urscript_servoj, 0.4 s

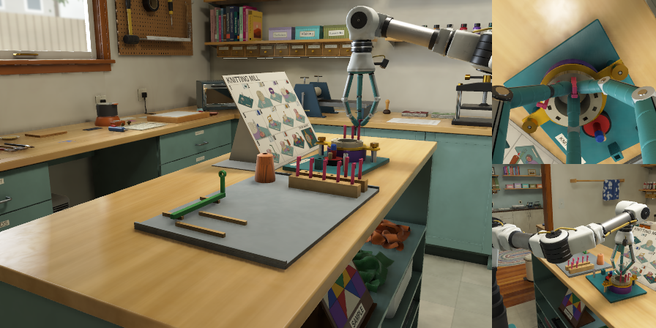R joints 103 78 -81 72 -94 107 70, 497 -585 124, -2 0 -100, -22 98 1, 3, tips 0 -8 199, 8 4 199, -7 4 199. Torso joints 279. Camera 278 780 311, 39 -89 -23, -92 -40 -1
servoj([1.7932, 1.3675, -1.4100, 1.2566, -1.6429, 1.8691, 1.2281])
rq_move(250)
set_thumb([0.000, -0.008, 0.199])
set_index([0.008, 0.004, 0.199])
set_middle([-0.007, 0.004, 0.199])
set_torso([0.279])

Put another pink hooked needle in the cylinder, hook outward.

servoj([1.7707, 1.3759, -1.4157, 1.2659, -1.6364, 1.8418, 1.2302])
rq_move(255)
set_thumb([0.000, -0.001, 0.197])
set_index([0.000, -0.001, 0.196])
set_middle([0.001, -0.001, 0.196])
